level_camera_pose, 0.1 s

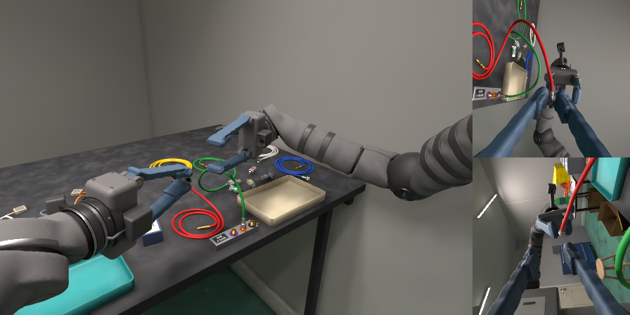R -31 204 494, -49 -1 -87, -3 100 1, 38. L -90 224 431, 46 9 89, 12 -99 3, 11. Camera 396, 1 39 92, 100 -1 0
R492551374451499413497600501038 L477556358546509589512401503011

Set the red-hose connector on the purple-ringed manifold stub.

R489553372 L477553357550503587504400501000
